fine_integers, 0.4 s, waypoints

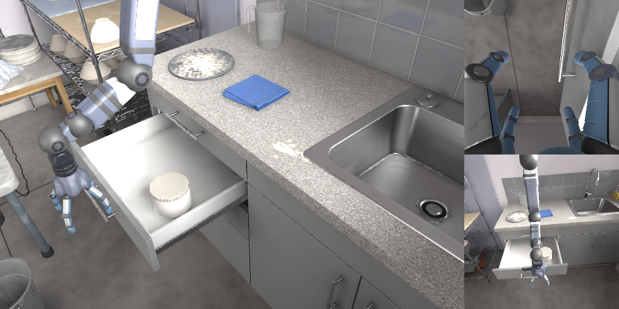R -321 -106 729, 0 0 -100, 89 -45 0, 139, tips 0 -77 147, 77 0 147, 0 77 147, -77 0 147. Base. Camera -130 -999 1555, 23 74 -64, 94 -34 -5
-32057,-10578,72917,26694,16509,39,13874,0,-7737,14670,7694,20,14677,-23,7736,14667,-7711,-43,14681,0,0,0

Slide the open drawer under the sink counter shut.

-32128,-10644,70617,26755,16416,-5,13857,0,-7747,14674,7745,20,14664,-25,7746,14667,-7729,-44,14674,0,-19,2
